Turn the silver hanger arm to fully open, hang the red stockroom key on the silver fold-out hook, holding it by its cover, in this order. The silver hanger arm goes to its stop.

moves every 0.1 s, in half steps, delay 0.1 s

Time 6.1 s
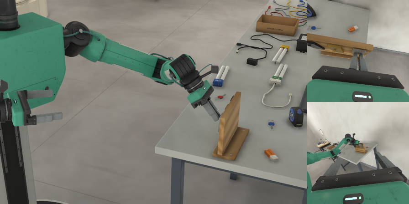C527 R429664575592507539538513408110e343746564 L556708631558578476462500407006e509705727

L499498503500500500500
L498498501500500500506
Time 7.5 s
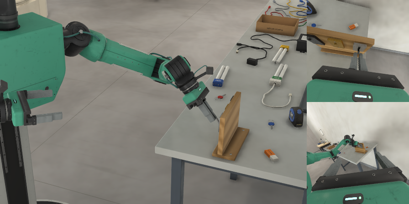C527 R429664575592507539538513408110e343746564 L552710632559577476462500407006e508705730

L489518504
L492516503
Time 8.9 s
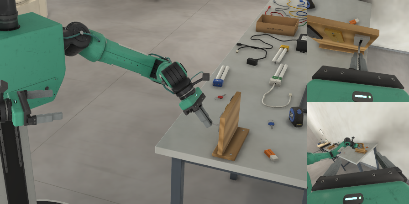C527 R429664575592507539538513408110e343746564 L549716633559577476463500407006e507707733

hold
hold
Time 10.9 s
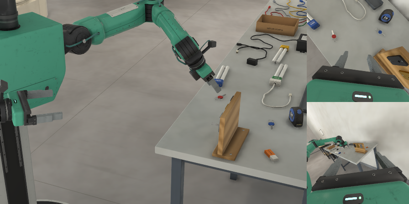C527 R429664575592507539538513408110e343746564 L561708699553582522538500407062e496651771

L531544612497458503500
L529552602499460503500
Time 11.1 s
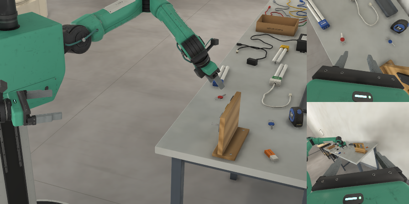C527 R429664575592507539538513408110e342746564 L564711711549582529552499414062e492641772

L526552593500464504500
L519544576499472503500
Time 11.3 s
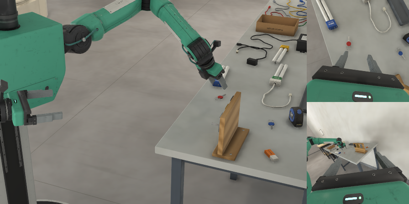C527 R429664575592507539538513408110e343746564 L568717722543583535564500423062e491639772

L515536563500478500500
L510526545500484500500
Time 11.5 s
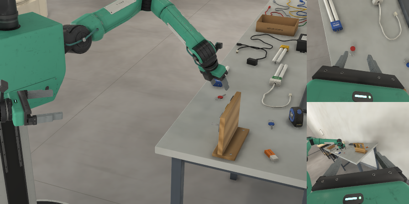C527 R429664575592507539538513408110e343746564 L570722730538584539571500430062e491639772

L507516530500492500500
L502506516
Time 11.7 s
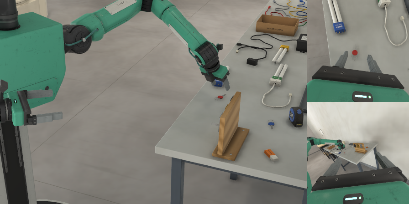C527 R429664575592507539538513408110e342746564 L571725735536584540575500433062e492640772

hold
L497498499500500500500
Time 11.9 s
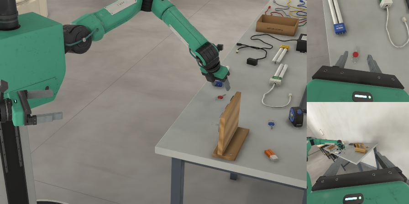C527 R429664575592507539538513408110e342746564 L572726736536584541575500434062e491639772

L497498499
L498498501500500500472
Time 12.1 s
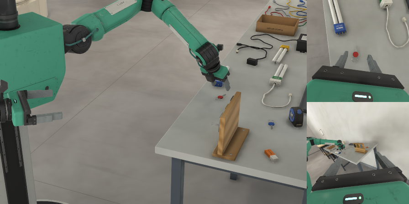C527 R429664575592507539538513408110e342746564 L572726736536584541575500434062e492640772

L498506505
L499518509500498500500
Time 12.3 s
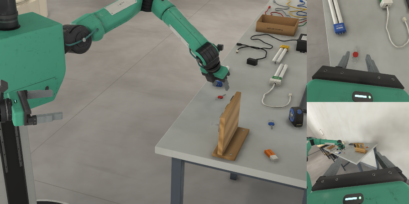C527 R429664575592507539538513408110e342746564 L572726736536584541575500434041e492640772

L503534514
L505544519
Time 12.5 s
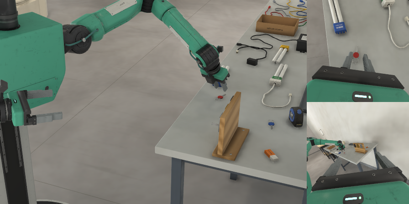C527 R429664575592507539538513408110e342746564 L572729737535584541575500434034e492641772

L503542514
L500532504
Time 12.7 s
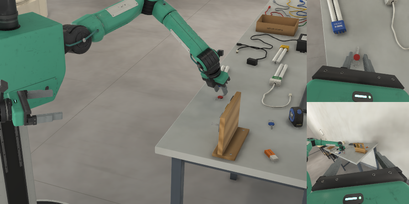C527 R429664575592507539538513408110e342746564 L573734739535584541575500434034e493643772

L496520501
L496510501500498500500
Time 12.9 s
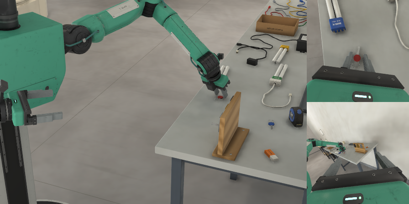C527 R429664575592507539538513408110e342746564 L573738739535584541575500434034e494645772

hold
hold
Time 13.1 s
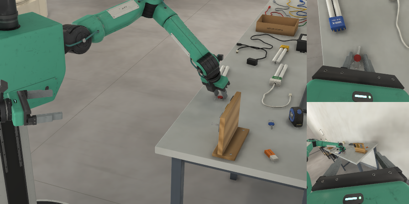C527 R429664575592507539538513408110e342746564 L573738740535584541576500435034e494646772

L498500501500500500486
hold
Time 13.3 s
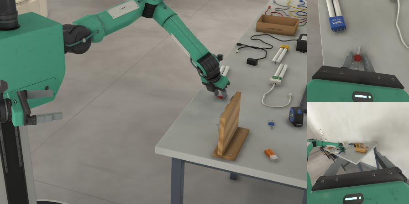C527 R429664575592507539538513408110e342746564 L573738740535584541576500435034e494646772

hold
hold
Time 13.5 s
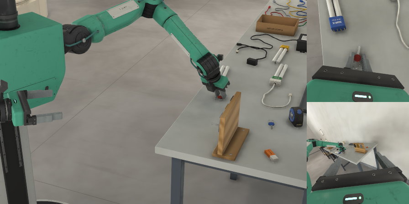C527 R429664575592507539538513408110e342746564 L573738739535584541576500435023e494646772

hold
L498500501500500500495
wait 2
L498486501
L498468501500504500500
L497444499503512503500
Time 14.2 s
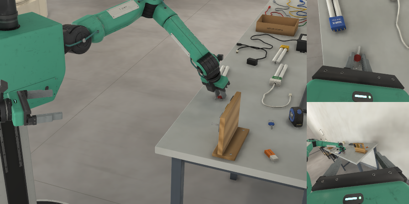C527 R429664575592507539538513408110e342746564 L573738740535584541576500435023e494646772

L495432498509524507500
L495434491512538510500
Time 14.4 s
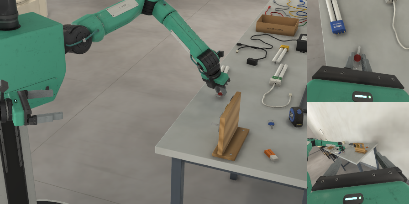C527 R429664575592507539538513408110e343746564 L573733740536584541573502432023e492642772

L494444483516550513500
L492454473520556514500
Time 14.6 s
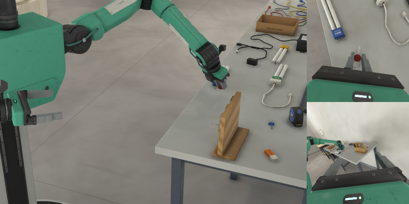C527 R429664575592507539538513408110e342746564 L573725739538584540563508423023e490636772

L486458462523558515500
L483464453523560515500
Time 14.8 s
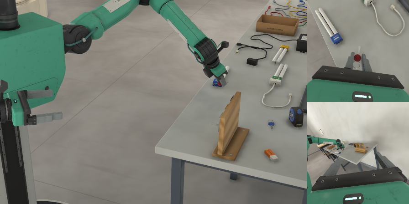C527 R429664575592507539538513408110e342746564 L572720736541583538545517412023e489632772

L481470447523560515500
L477472444522560513500
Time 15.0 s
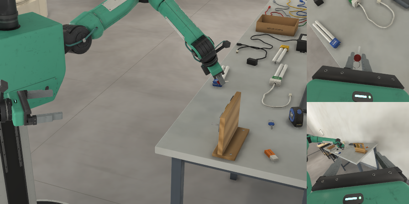C527 R429664575592507539538513408110e342746564 L571717731544582535524527407023e488629771

L477472443524560513500e503478484
L477474443526560512500
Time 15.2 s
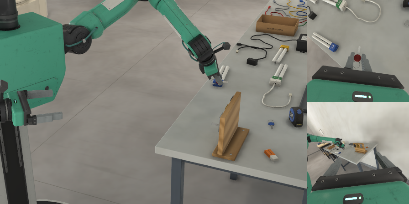C527 R429664575592507539538513408110e342746564 L569714725548582532501536407023e488627770

L479476442526558512500
L478480440525558510500
